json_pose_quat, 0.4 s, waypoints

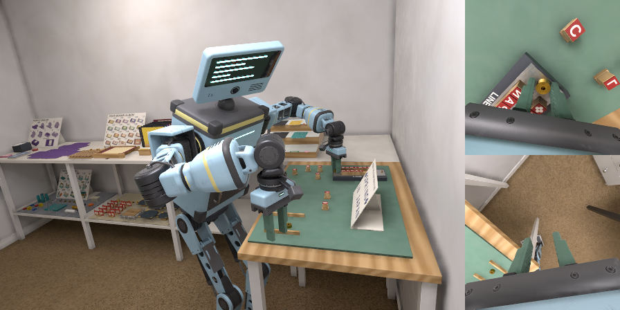R 540 -373 214, 0 1 -100, -14 -99 -1, 36. L 328 489 48, 1 -1 -100, -81 59 -1, 26. Base. Camera 941 -953 633, -64 71 -29, 76 64 -11
{"right": {"position": [0.540, -0.373, 0.214], "rotation": [0.003, -0.998, 0.070, 0.000], "gripper": 0.036}, "left": {"position": [0.328, 0.489, 0.048], "rotation": [0.002, -0.452, 0.892, -0.004], "gripper": 0.026}, "base": [0.000, 0.000, 0.000]}

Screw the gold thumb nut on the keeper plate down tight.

{"left": {"rotation": [-0.001, -0.812, 0.584, -0.003]}}
